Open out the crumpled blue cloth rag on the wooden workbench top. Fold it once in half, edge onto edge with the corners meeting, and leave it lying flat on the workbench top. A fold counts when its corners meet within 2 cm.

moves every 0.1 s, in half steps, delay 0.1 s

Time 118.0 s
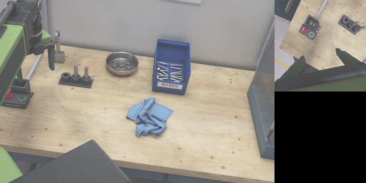C540 R432700494500600500577500564110e431633469

hold
R507500500501506502500
R520500500501516504494
R533500501502528506500
R544500500501536509496
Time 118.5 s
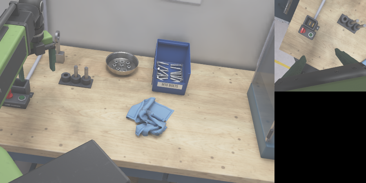C540 R434700494499600500580501560104e432633469

R552498500501542509500
R554498500501546512496
R556498499501546512500
R554498500499546513496
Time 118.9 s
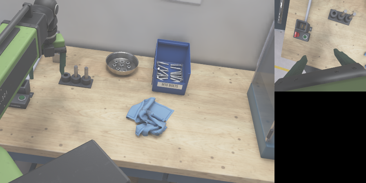C540 R442700494493600502592505538096e442633468

R556498499498546511500
R556498499498546511496
R556498499498546511500
R554496500497546512496
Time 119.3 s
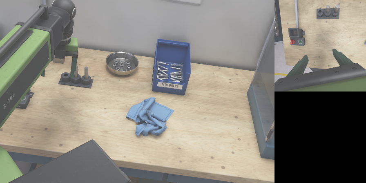C540 R452699494487599504598512512088e453633467

R554496500497546512500
R554496500495546514496
R556496499495544514500
R556494499495544514496
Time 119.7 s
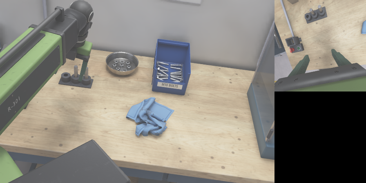C540 R460699494482598506598519489080e464633467

R557494501494544512500
R556494502492546513496
R554494500491544514500
R554492500492544516497
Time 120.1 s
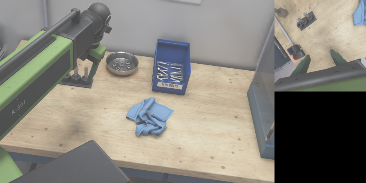C540 R471697494475596508588526460072e476633466

R556492499491544514500
R554492500491544514496
R554492500489544515500
R556490499489544515496
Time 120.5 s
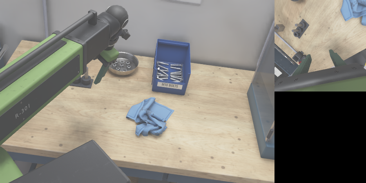C540 R479696494469595510574530440065e487633466

R556490499489544515500
R556490499486542515496
R554490500486542515500
R556490502486542515496
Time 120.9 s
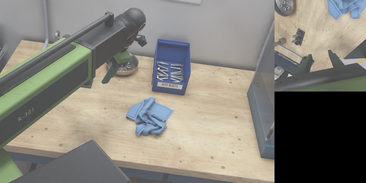C540 R489695494463592512551531420057e499633465

R557488501485542516500
R554488500485542516496
R556488499485542516500
R554488500483540517496
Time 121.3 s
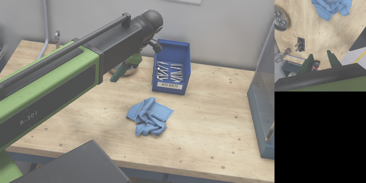C540 R499693494457589514526527407049e511633465

R556486499483540517500
R556486502483540517496
R554486500481540518500
R554486500480540517496
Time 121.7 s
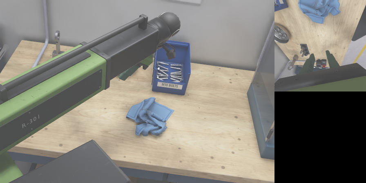C540 R508691494452586516501519402041e523633465

R554486500480538517500
R554486500480538517500
R547488500483532517500
R537490500487526512500
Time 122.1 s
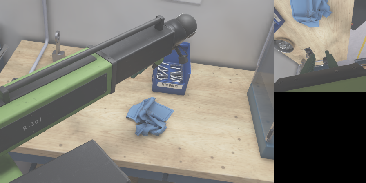C540 R517688494447583518477506403037e534633465

R523494501491516509500
R510496500
hold
R500500500
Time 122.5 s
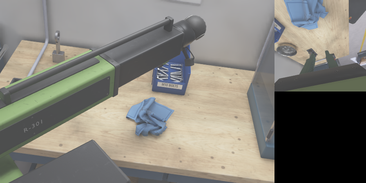C540 R521687494445581519468500405037e541633464

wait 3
R500508500e498506501
R500518500e498518501
R500534500e498532501
R500546500e498546501
R500560500e494554502
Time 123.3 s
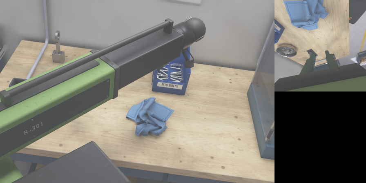C540 R521690494445581519468500405037e541635464

R500572500e490556503
R498572501e490558503
R498568501e494558502
R500566500e497558502
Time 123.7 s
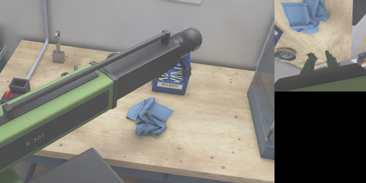C540 R521700494446582518469500405037e540645465

R500566500e500558500
R500564500e500558500
R500564500e498558501
R500566500e498558501
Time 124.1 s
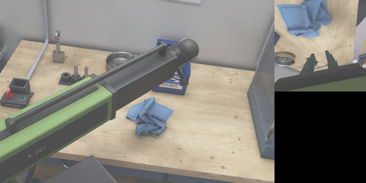C540 R521710494446582518468500405037e540655465

R500566500e498558501
R500566500e498558501
R500564500e500558500
R500564500e500558500
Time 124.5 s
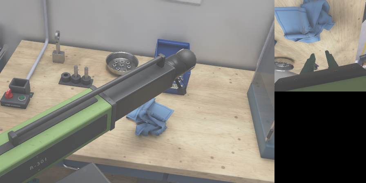C540 R521720494446582518468500405037e540665464

R500558500e503558500
R500548500e507554500
R500534500e506538498
hold
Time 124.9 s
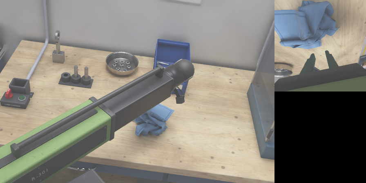C540 R521729494445582518468500405037e540675464

hold
hold
R500518500497500485500
R500534500493502473500
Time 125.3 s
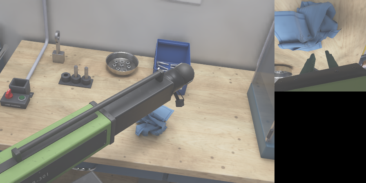C540 R521732494445581519468500405037e541677464

R499546498489502461500
R500546497486500456500
R500544497484500455500
R502538499483500453500
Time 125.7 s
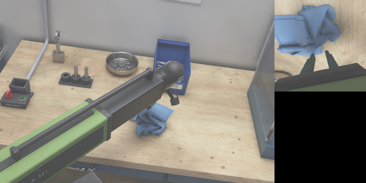C540 R521738494460591515468501405037e531677466

R500530500483500453500
R500520500482500454500
R500512500485500462500
R500506500488500469487
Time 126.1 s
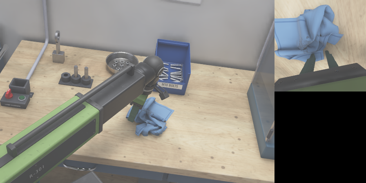C540 R521743494483598507468501405037e516677470

R500502500493498480500
R500500500497498490483
hold
R500500500500498500494
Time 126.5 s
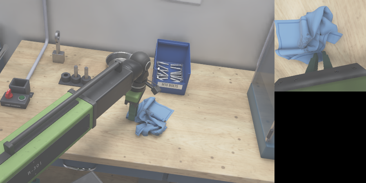C540 R521744494499600500469500405017e507677473

R500500500500498500494
R500500500500498500495
hold
hold
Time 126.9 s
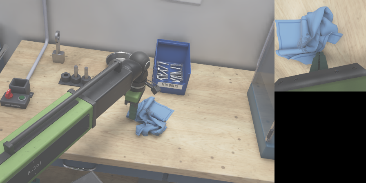C540 R521744494500600500470500405001e507677473

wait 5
R500498503504496492500
R499498506510492483500
R497494510514486472500
R497488510517484465500
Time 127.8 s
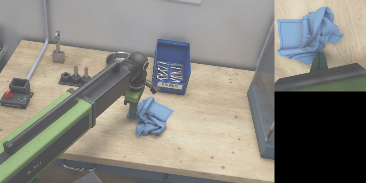C540 R521744494504600502472503404001e505677472

R497480512518482460500
R495474514518482457500
R495466514518482457500
R495460514516482457500
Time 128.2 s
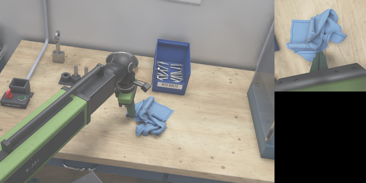C540 R521742496524596513484518403000e492677465

R496454515516482457500
R495448516514482455500
R493442517514484455500
R493436517512484455500
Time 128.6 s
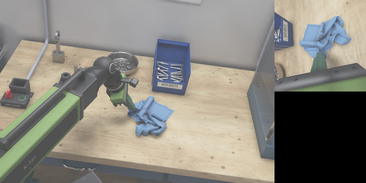C540 R520734498545586525500529404000e479677459

R491432519509484454500
R490428520508484453500
R488424524506484454500
R484424529503484453500
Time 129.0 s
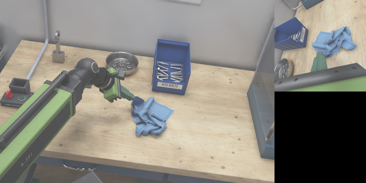C540 R519724501563570535517532407000e467677455

R476428535497482455500
R466436542491480457500
R454462548481478467500
R444490553472478478500
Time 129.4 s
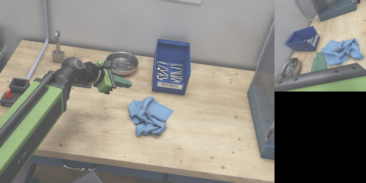C540 R515712507574552542534525409000e458677455

R439524552465480493500
R438546547461480504500
R439562539459480515500
R442570532460480519500
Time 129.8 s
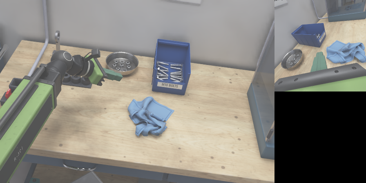C540 R505713515573554541546505411000e451677463

R447572526462480525500
R451572521463480527500
R453570514464482529500
R455566510465482530500
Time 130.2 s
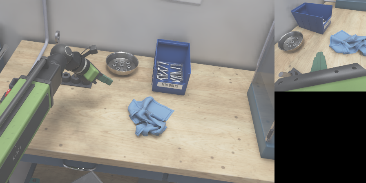C540 R496724520561571535556492418000e450677472

R456562507467482533500
R457556506469482535500
R459550505471482538500
R459544505474484539500
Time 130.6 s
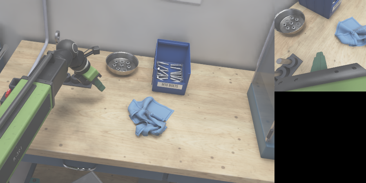C540 R489735521544586525566487426000e454677480

R459538505479486542500
R464532504482490543500
R471522504487494537500
R480514502490496527500
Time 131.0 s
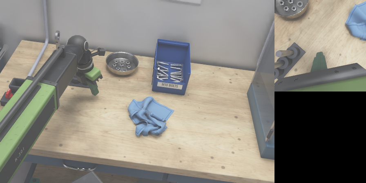C540 R482742522521597515575494434000e461677488

R488506501493498515500
hold
R497500500
hold
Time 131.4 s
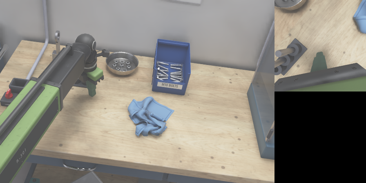C540 R479743522510599511576500435000e466677491

hold
hold
R500500500500500500515
hold
hold
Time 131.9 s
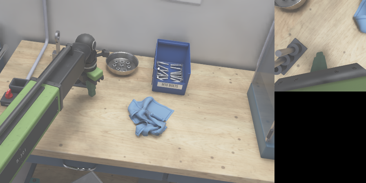C540 R479743522509599511576500435004e466677491

hold
hold
R498496501508498494500
R500490503515496487500
R500482503524492478500
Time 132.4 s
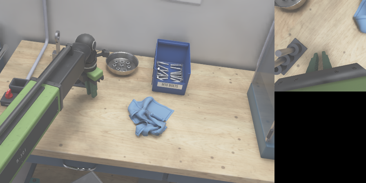C540 R479743522510599512576500435015e466677491

R503474500528488470500
R507466500528484467500
R512460499527480466505
R519456499524478465500
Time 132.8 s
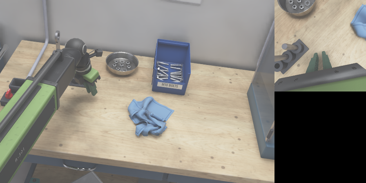C540 R480740522523594527580497440015e458677480

R525456497521474465507
R533456494516472464500
R537458490510470463503
R545464487504468465500
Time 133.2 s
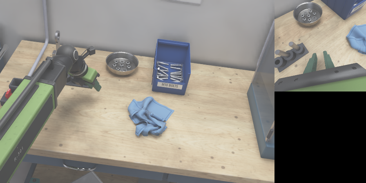C540 R483733522536583542586488451024e454677469

R551470485497466465500
R558478485491464467500
R562486483488464469504
R564492483484464472500
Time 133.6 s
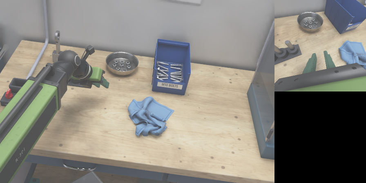C540 R492727520543575550590470469027e456677462

R565496480481466474500
R565500480478466476500
R565502480478464476503
R564504483476464478500
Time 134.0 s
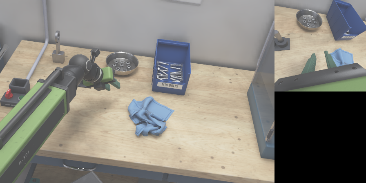C540 R502727517544574551588454491031e465677459

R564506483476464478500
R563510482475464479500
R562512483473464480500
R560516481473464483500
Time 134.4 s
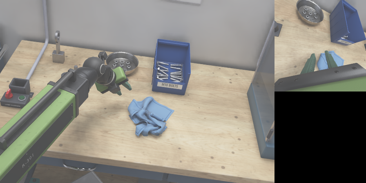C540 R513728514542576550581444517034e475677457

R555520485472466486500
R545520487476472490500
R531516492481480494500
R516508495489488498500
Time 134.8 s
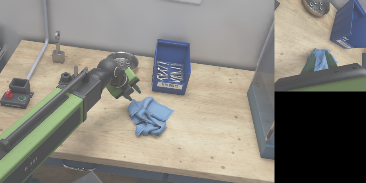C540 R523731511539579546570442541034e485677458

hold
R502500499
hold
hold
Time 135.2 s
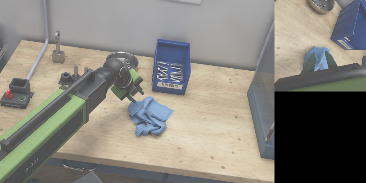C540 R525732510537581544567443547034e488677459

R500516500490502507500
R502530499482500516500
R503542500475500523500
R502542499473500527500
R500538500476498532500
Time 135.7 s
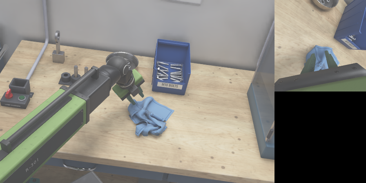C540 R525734510533586539570450550034e491677464

R499532498481496536500
R500526500480496534500
R502522499474498529500
R500518500466500522500
